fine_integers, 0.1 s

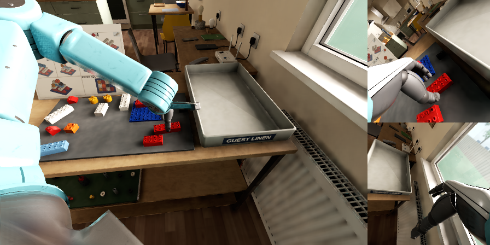R 465 -115 350, 0 0 -100, 100 0 0, 96, tips 15 -12 123, 21 106 124, 4 106 125. L 470 306 50, 0 0 -100, -70 -72 0, 46, tips 15 -17 124, 21 -77 125, 4 -77 125. Base. Camera 195 46 428, 58 40 -71, 56 -83 0
46540,-11451,34950,-22219,-22204,2,9600,1502,-1201,12308,2122,10563,12425,404,10632,12533,47005,30577,4987,29078,-11822,-13,4580,1510,-1657,12441,2120,-7749,12523,427,-7726,12505,0,0,0

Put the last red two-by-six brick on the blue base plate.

46533,-11450,34954,-22219,-22204,1,9600,1500,-1198,12309,2123,10560,12426,403,10630,12534,47033,30580,3706,29085,-11832,-5,3815,1511,-2046,12441,2120,-7259,12523,427,-7234,12505,-5,-15,-2
